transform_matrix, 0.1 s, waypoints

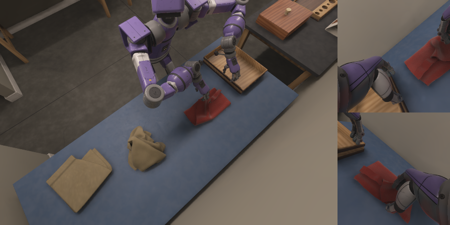R 407 -5 106, -9 -1 -100, 99 11 -9, 50, tips 15 16 125, 21 80 125, 4 82 125, -13 81 122. L 435 216 120, 0 0 -100, -99 13 0, 62, tips 15 -8 124, 21 -86 126, 4 -85 125, -13 -86 122. Base. Camera 698 -482 1059, -31 22 -92, 64 77 -3
right matrix: -0.114 0.990 -0.087 0.407 0.993 0.114 -0.008 -0.005 0.002 -0.088 -0.996 0.106; gripper: 0.050; thumb: 0.015 0.016 0.125; index: 0.021 0.080 0.125; middle: 0.004 0.082 0.125; ring: -0.013 0.081 0.122
left matrix: -0.133 -0.991 0.004 0.435 -0.991 0.133 0.003 0.216 -0.003 -0.004 -1.000 0.120; gripper: 0.062; thumb: 0.015 -0.008 0.124; index: 0.021 -0.086 0.126; middle: 0.004 -0.085 0.125; ring: -0.013 -0.086 0.122
base: 0.000 0.000 0.000

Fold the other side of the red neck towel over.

right matrix: -0.104 0.993 -0.063 0.415 0.995 0.104 -0.003 -0.052 0.003 -0.063 -0.998 0.101; gripper: 0.042; thumb: 0.015 0.016 0.124; index: 0.021 0.076 0.125; middle: 0.004 0.077 0.125; ring: -0.013 0.079 0.122
left matrix: -0.103 -0.995 0.005 0.430 -0.995 0.103 0.003 0.174 -0.003 -0.004 -1.000 0.108; gripper: 0.064
